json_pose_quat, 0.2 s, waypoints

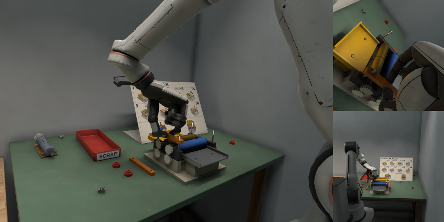R 534 42 110, -26 -9 -96, 16 -99 5, 1, tips 24 50 154, 27 82 157, 9 64 89, -15 61 79, -31 59 72. Base. Camera -39 358 335, 87 -45 -20, -44 -89 8
{"arm": {"position": [0.534, 0.042, 0.110], "rotation": [0.036, 0.987, 0.078, -0.136], "gripper": 0.001, "thumb": [0.024, 0.050, 0.154], "index": [0.027, 0.082, 0.157], "middle": [0.009, 0.064, 0.089], "ring": [-0.015, 0.061, 0.079], "little": [-0.031, 0.059, 0.072]}, "base": [0.000, 0.000, 0.000]}

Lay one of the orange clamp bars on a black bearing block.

{"arm": {"position": [0.535, 0.042, 0.110], "gripper": 0.000, "thumb": [0.026, 0.059, 0.151], "index": [0.028, 0.074, 0.153], "little": [-0.030, 0.059, 0.073]}, "base": [0.001, -0.001, 0.000]}
